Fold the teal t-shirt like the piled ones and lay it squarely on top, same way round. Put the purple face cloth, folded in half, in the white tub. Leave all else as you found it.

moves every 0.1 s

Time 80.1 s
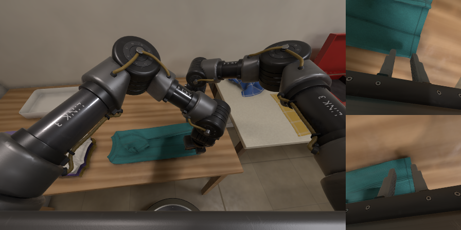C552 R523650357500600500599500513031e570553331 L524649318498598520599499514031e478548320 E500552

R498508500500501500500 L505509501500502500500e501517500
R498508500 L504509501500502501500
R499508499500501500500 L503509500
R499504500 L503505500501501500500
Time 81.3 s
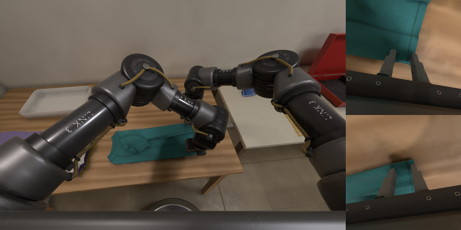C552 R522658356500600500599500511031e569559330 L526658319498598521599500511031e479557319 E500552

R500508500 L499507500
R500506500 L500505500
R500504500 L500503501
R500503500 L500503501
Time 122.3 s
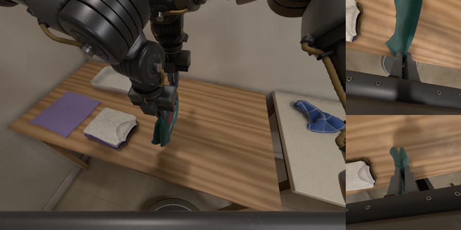C552 R502588352507600498596492473008e546504316 L492588317513598518596493472007e426500316 E500552

R512500500 L509500500500503500500 B500500517
R513500500500502499500 L510499501500503500500 B500500518
R514500499500503499500 L510499501500503499500 B500500519
R516499499500504500500 L511500500500503499500e509498499 B500500521
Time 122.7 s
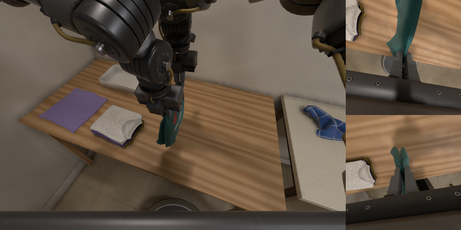C552 R508588351508600498595492470008e551504316 L496588317514598517594492468007e430501316 E500552

R517499499500504500500 L513500500500504500500 B500500522
R518500498500504500500 L514500500500504500500 B500500522
R520500498500504500500 L515500499500504500500 B500500523
R520500497499504500500 L515500499500504500500 B500500524
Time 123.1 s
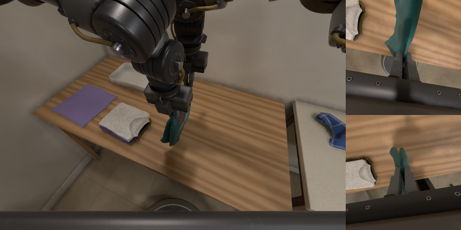C552 R516588351507600497593492464008e560503317 L502588317514598516592493462007e435500316 E500552

R520500497499504500500 L515499499500505500500 B500500525
R521500497500505500500 L515499499500505499500 B500500525
R522499496500505500500 L516500499500505499500 B500500525
R523499495500505499500 L517500499500505500500 B500500524
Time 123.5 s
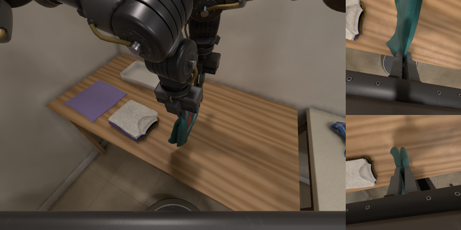C552 R525588349507600496590492458008e569503317 L509588317516598515589492456007e440501317 E500552

R522500495500505499500 L517500498500505500500 B500500524
R522500495500504500500e521497496 L517500498500505500500 B500500524
R521499495500504500500e521496495 L516500497500504500500 B500500524
R521499495500505500500 L515499497500504499500 B500500523
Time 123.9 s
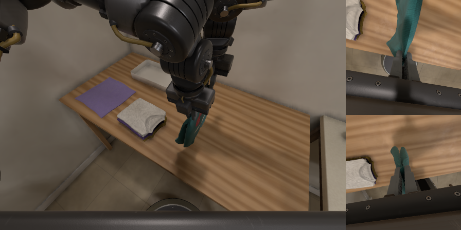C552 R534588347507600496587492452008e578502315 L516588316516598514586493450007e447501316 E500552

R521500494500505500500 L515499497500505499500 B500500522
R520500494499504500500 L515500497500505500500 B500500520
R519500494499504500500 L515500497500504500500 B500500519
R518500494500504500500 L515500497500504500500 B500500518
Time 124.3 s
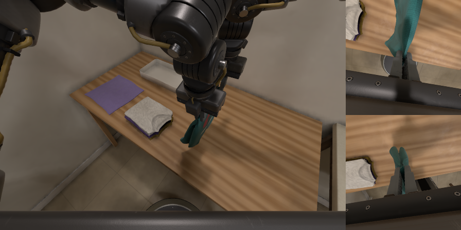C552 R542588345506600495584492446008e587502314 L522588315517598513583493444007e452502316 E500552

R517499494500504499500 L513500496500504500500 B500500517
R515499494500504499500 L512499496500503500500 B500500515
R514500494500503500500 L510499497500503499500 B500500514
R513500495500503500500 L510500497500503499500 B500500512
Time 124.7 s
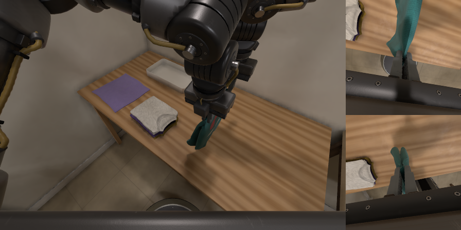C552 R549588343506600495581492442008e593502312 L527588314518598512580492440007e456502315 E500552

R512500495500503500500 L509500498500503500500 B500500510
R511500496500502500500 L508500498500502500500 B500500507
R509499496500502500500 L507500497500502500500 B500500505
R507499497 L505499497500502500500 B500500504
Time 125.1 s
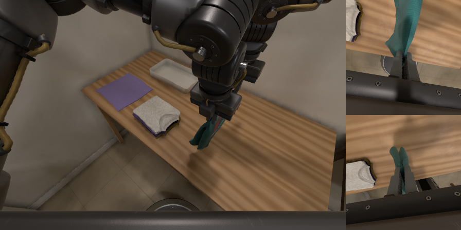C552 R553588341506600495579492439008e598503311 L530588312518598511578493438007e459503314 E500552

R505500497500501500500 L504499498
R503500498
R503500499499501500500 L502500499500501500500
L502500499
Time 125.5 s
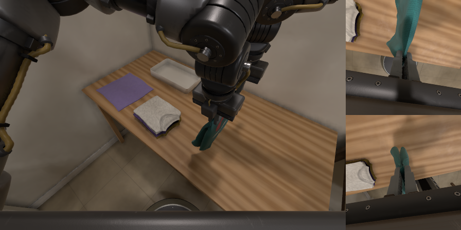C552 R554588340506600494578492438008e599503310 L532588312518598511577493436007e460503313 E500552

R501500499
hold
hold
hold
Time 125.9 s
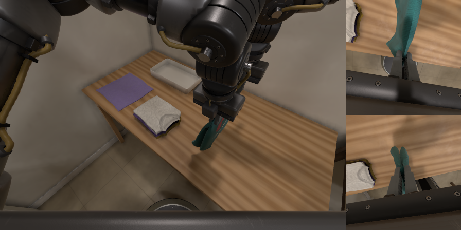C552 R555588340506600494578492438008e600503310 L532588312518598511577493436007e460503313 E500552

hold
B500500503
B500500510
B500500520
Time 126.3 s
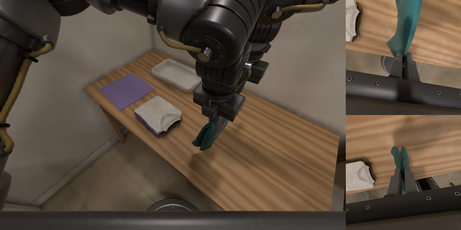C552 R554588340506600494578492438008e600503309 L532588312518598511577493436007e460503314 E500552

B500500531
B500500541
R498500500 L498500500 B500500549
R498500500 B500500557
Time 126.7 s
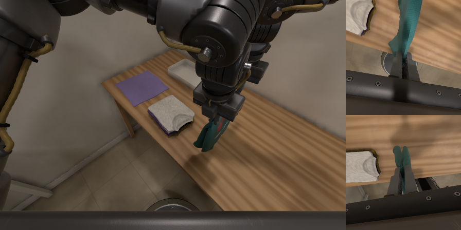C552 R554588340506600494578492438008e601503308 L531588312518598511577493436007e462503314 E500552

B500500563
L499499500 B500500570
R499499500 B500500575
B500500578
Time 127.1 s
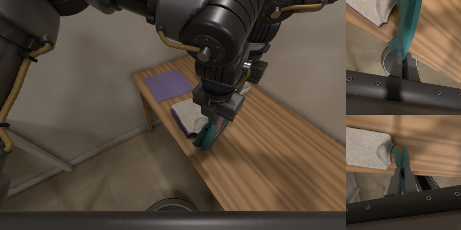C552 R554588340506600494578492438007e602503307 L531588312518598511577493436007e463503314 E500552

B500500581
R499500500500499500500 L499500499500499500500 B500500583
B500500583
B500500581
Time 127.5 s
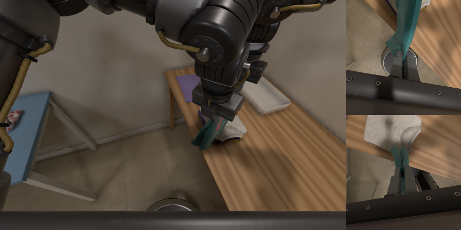C552 R554588340506600494578492438007e602503307 L531588312518598511577493437007e463503314 E500552

B500500578
B500500574
R501499499 B500500569
B500500562
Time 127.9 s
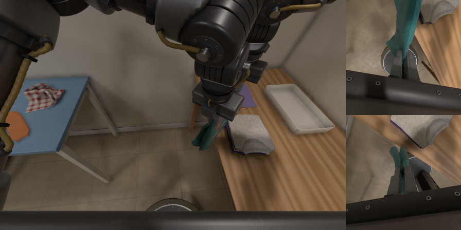C552 R554588340506600494578492438007e601503308 L531588312518598511577493437007e462503314 E500552

B500500556
L501500500 B500500546
R501500499 B500500538
B500500528
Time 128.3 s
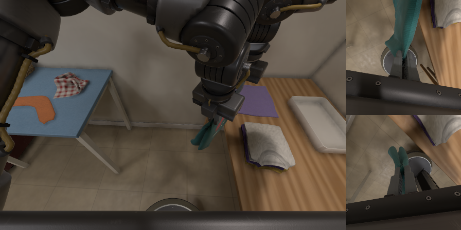C552 R554588340506600494578492438007e600503309 L531588312519598511577493437007e461503314 E500552

L501499499 B500500518
R502500499
L502500499 B506500502
B517500499
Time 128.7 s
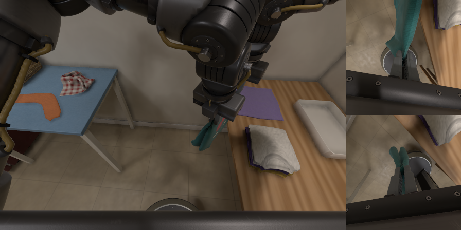C552 R555588340506600495578492438007e600503311 L532588312518598512577493437007e460503314 E500552

B530500499
B541500500
B551500500
B558500500
